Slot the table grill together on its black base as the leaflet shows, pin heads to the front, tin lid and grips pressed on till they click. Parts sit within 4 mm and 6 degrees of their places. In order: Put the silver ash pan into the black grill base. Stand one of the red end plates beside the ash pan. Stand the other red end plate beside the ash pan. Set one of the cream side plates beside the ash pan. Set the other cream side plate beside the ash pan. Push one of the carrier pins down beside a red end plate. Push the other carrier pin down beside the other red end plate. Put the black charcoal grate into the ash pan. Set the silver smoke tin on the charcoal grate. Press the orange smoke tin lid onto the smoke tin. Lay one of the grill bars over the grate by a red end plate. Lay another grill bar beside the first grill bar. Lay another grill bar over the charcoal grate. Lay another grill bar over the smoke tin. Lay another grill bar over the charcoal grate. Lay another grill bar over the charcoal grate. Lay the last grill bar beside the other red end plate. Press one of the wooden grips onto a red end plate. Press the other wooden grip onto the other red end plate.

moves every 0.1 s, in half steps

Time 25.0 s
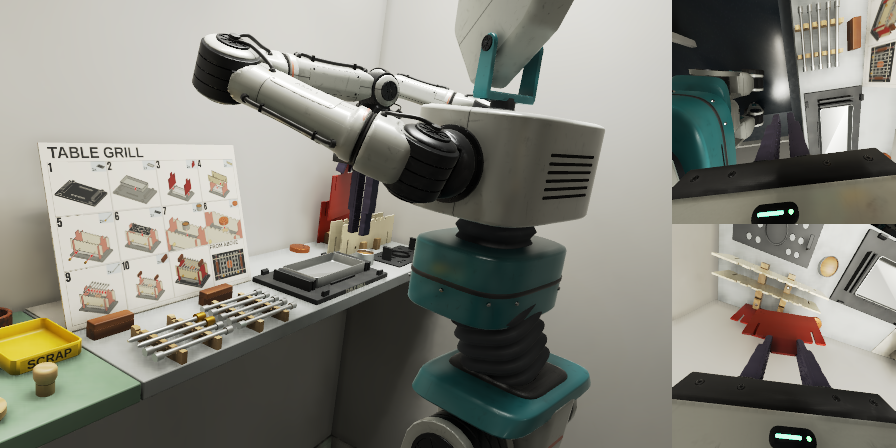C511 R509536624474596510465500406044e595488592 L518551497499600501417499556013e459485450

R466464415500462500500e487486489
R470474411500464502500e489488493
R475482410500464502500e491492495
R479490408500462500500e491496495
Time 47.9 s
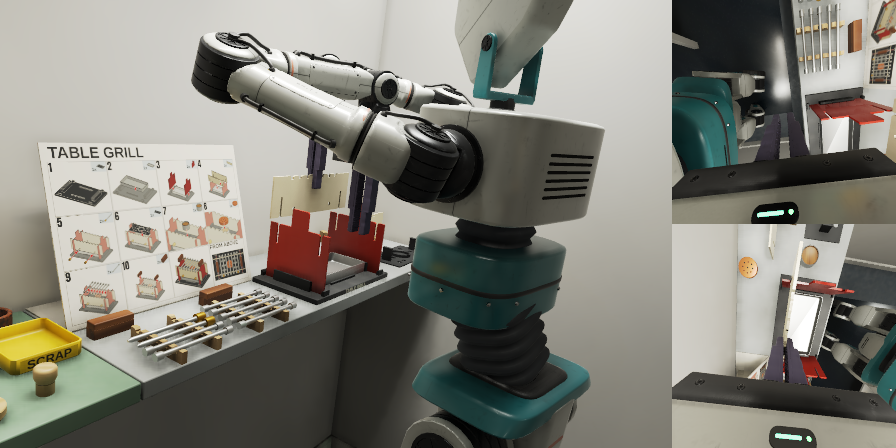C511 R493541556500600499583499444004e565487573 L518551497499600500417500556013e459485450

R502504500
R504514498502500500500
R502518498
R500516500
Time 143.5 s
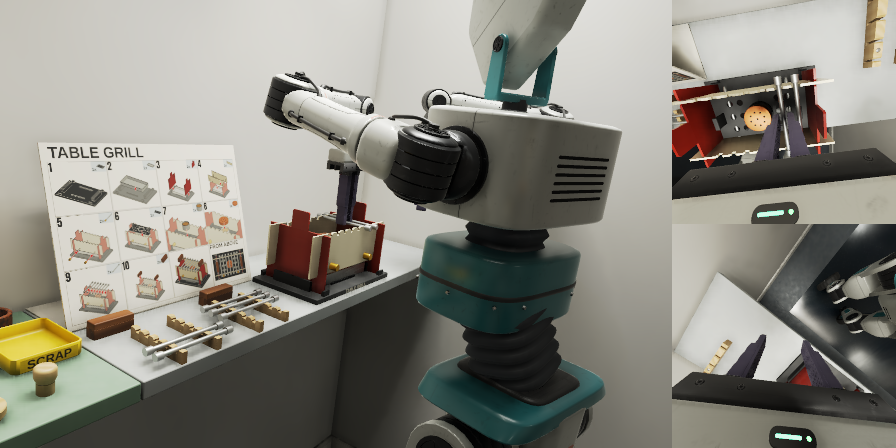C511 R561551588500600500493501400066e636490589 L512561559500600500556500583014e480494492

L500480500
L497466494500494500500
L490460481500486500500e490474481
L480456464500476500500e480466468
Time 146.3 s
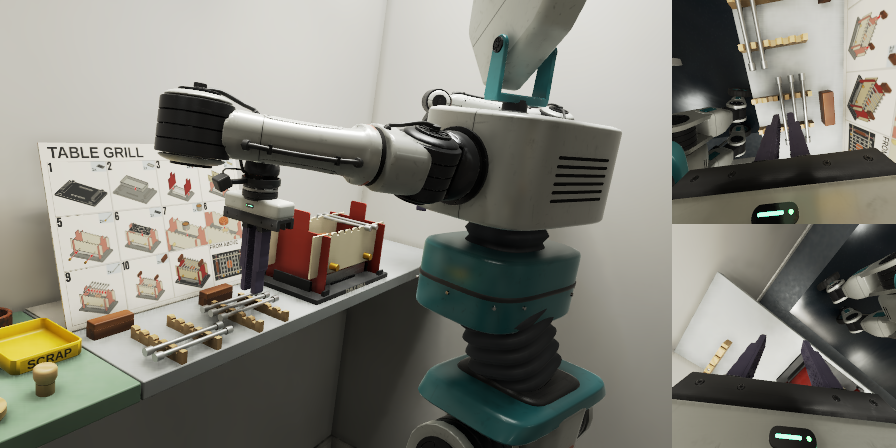C511 R561551588500600500493500400066e636490589 L471581483500600500417500556014e460505409

hold
L500500500
hold
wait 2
L500510502
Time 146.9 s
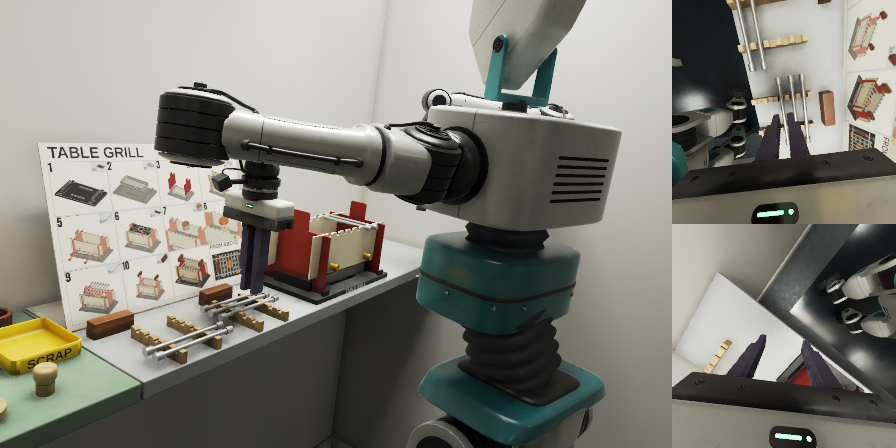C511 R561551588500600501493501400066e636490589 L471581483500600500417500556014e460505409

L502520502498500500500
L502532502
L500538500
L500532500
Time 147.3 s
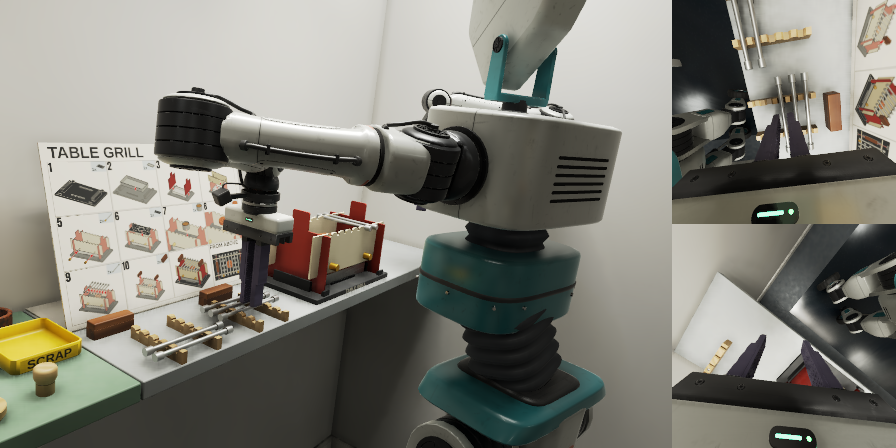C511 R561551588500600501493501400066e636490589 L471588483500600499417500556014e460506411

L500520500
L500510500
hold
hold
L500500500500500498486
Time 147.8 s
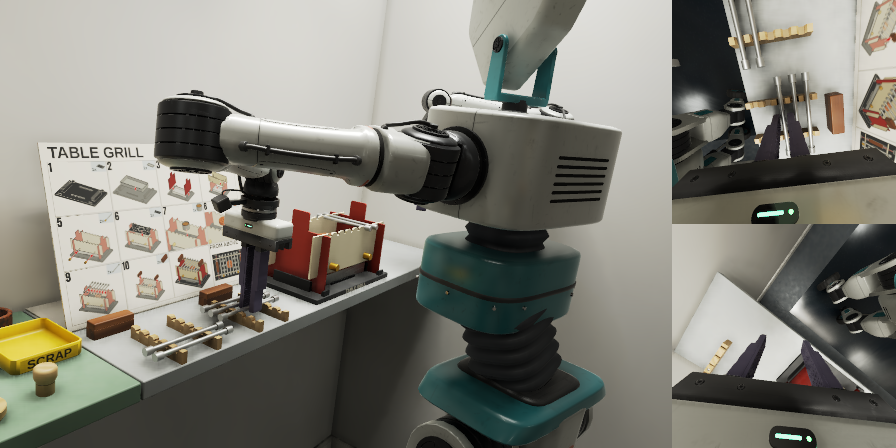C511 R561551588500600501493501400066e636490589 L471590483500600499417500556014e459507411

hold
hold
hold
hold
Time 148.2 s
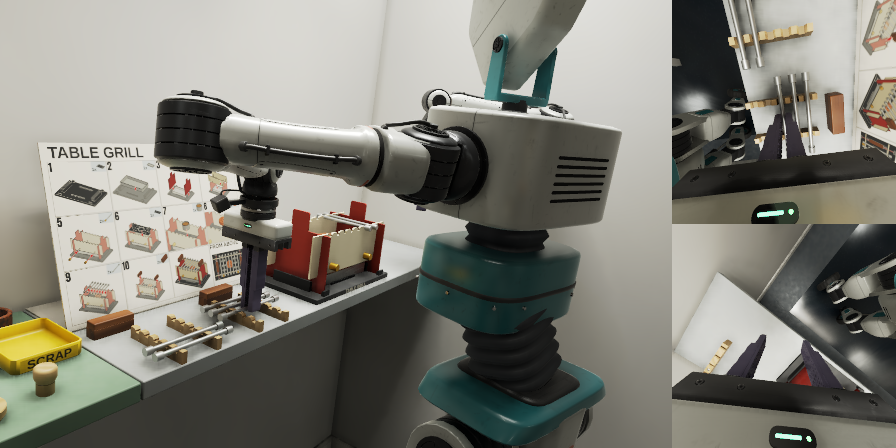C511 R561551588500600501493501400066e636490589 L471590483501600499417501556007e459507411

hold
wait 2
L500486500e502490496
L500470502e502484496
L507454509500510500500
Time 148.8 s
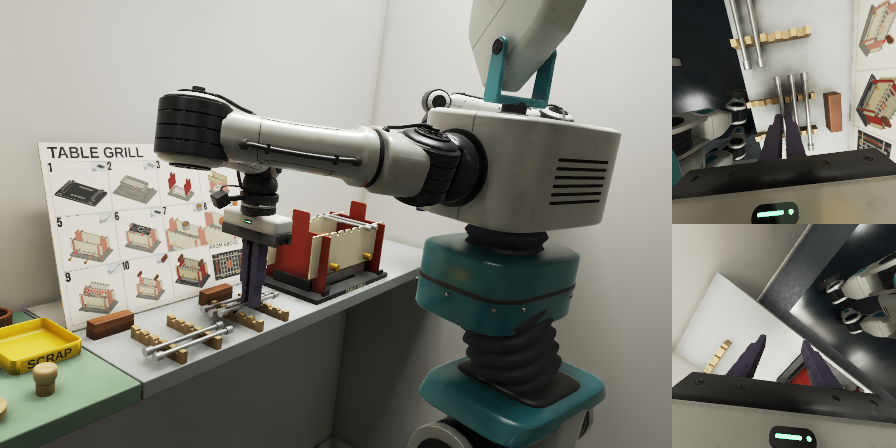C511 R561551588500600500493500400066e636490589 L471587483500600500417501556007e460506410

L512444519500522500500
L517438526500532500500
L520436530500536500500
L522438532500536500500
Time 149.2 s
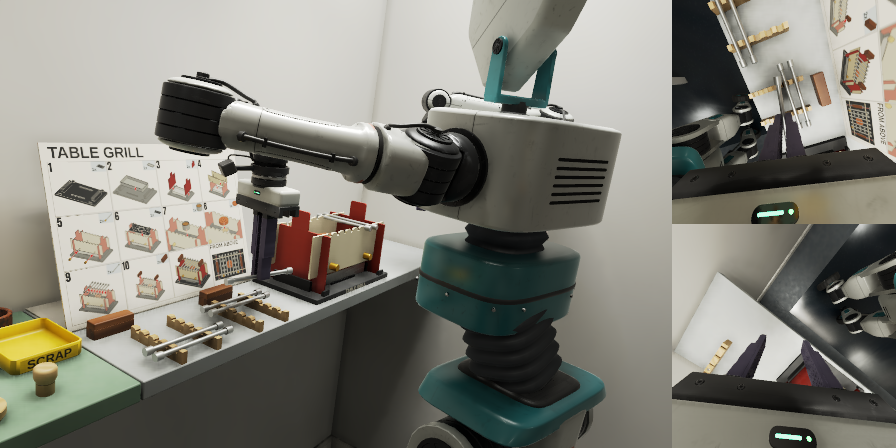C511 R561551588500600501493501400066e636490589 L475574488500600500431500573007e459501415

L522440534500536500500
L522440536500536500500
L524440537500536500500
L529442541500536500500
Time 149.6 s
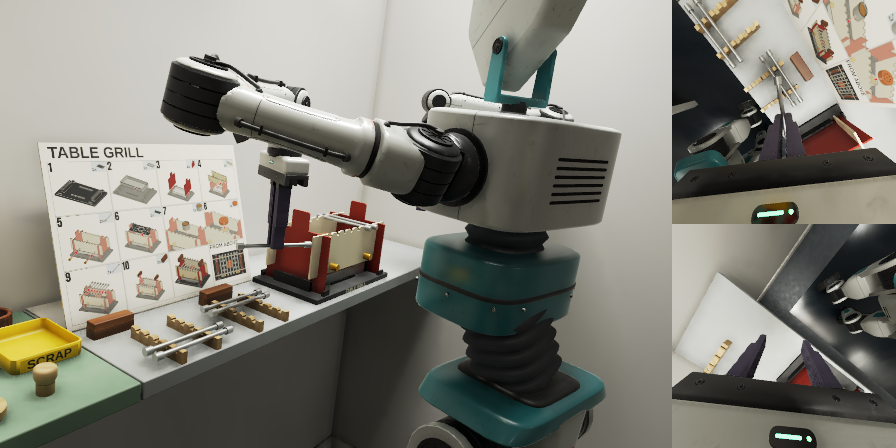C511 R561551588500600501493501400066e636490589 L480561496500600500454500589007e458495424

L532442549500538500500e501462560
L535444558500536500500e504460568
L538450566500536500500e509462577
L541464572500536498500e513472581
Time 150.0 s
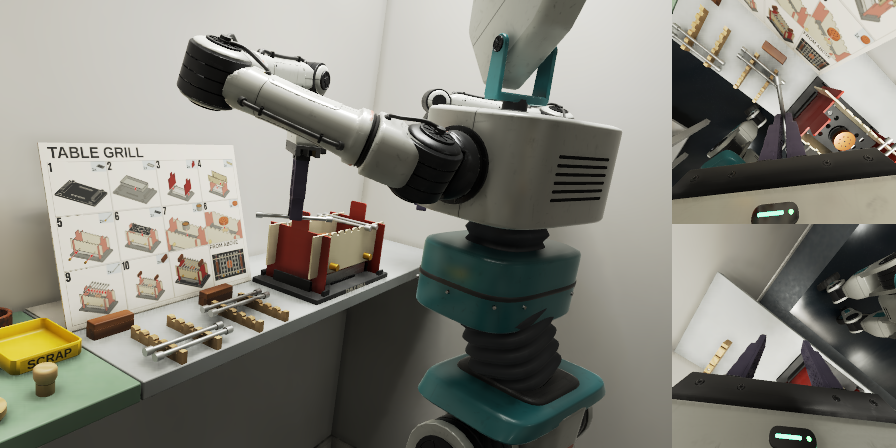C511 R561551588500600501493501400066e636489589 L487549508499600499480501598007e459487440

L541474576502536498500e518480583
L539490576502536500500e520488582
L537500576502536500500e521494580
L535510574502536500500
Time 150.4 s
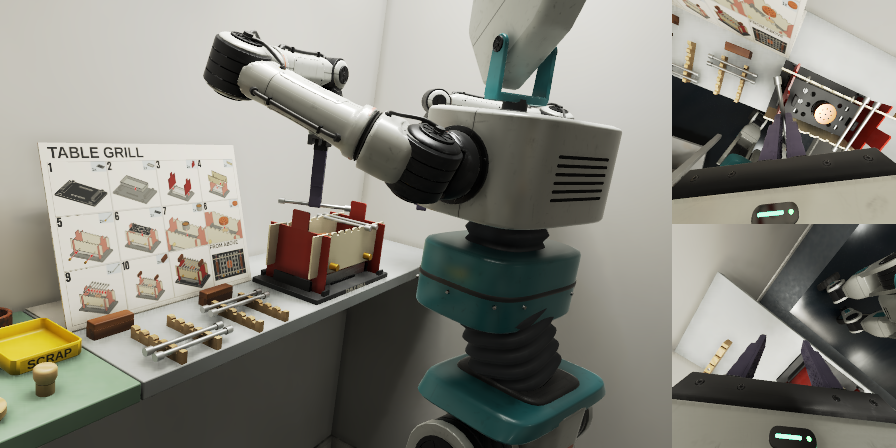C511 R561551588500600501493501400066e636489589 L496546525500600499508501600007e463484458

L533516575502536500500
L531522575502538500500
L531526575502538500500
L531530573502536500500e536516566
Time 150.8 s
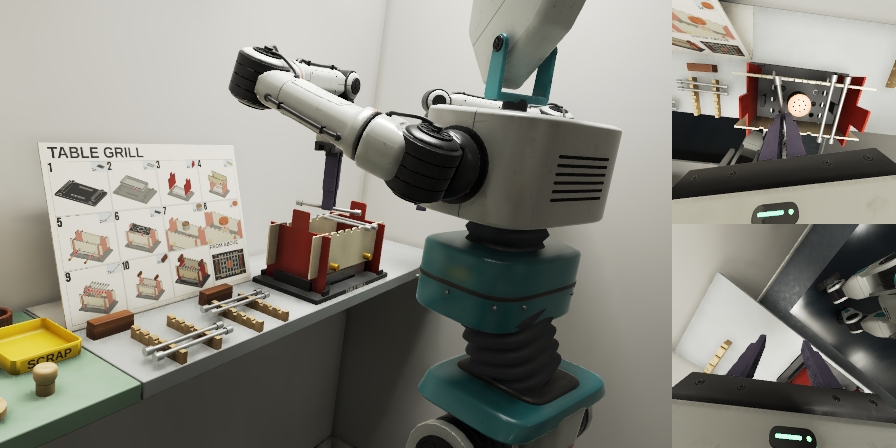C511 R561551588500600501493501400066e636489589 L503550541500600499536501593007e469487475

L528532569502534502500e537514560
L521526556502526502500
L514516537502516500500
L506508517502508500500
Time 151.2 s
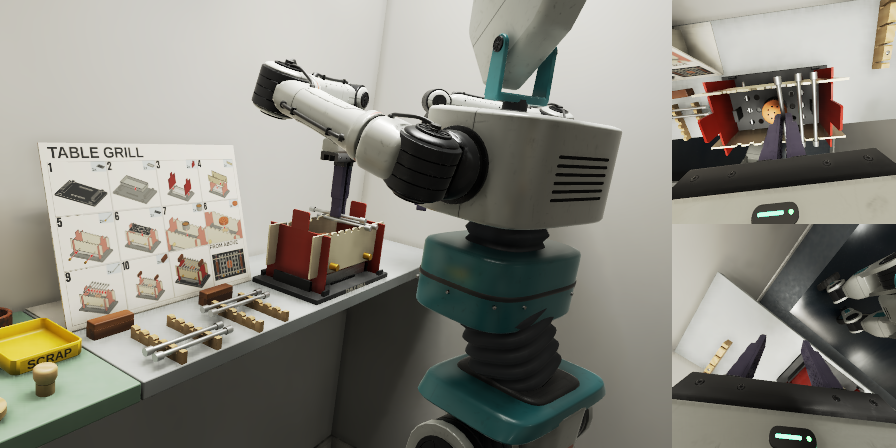C511 R561551588500600501493501400066e636490589 L508556553500600499554501584007e476490486

L501504506502504500500
L500502502
hold
hold
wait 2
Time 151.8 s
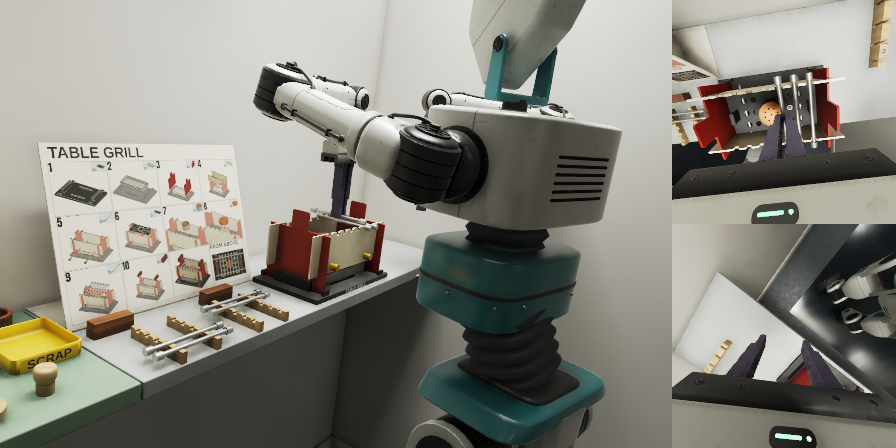C511 R561551588500600500493501400066e636490589 L509556554500600500555500583007e477491486

L500506498
L502512498
L502514498
L500514498
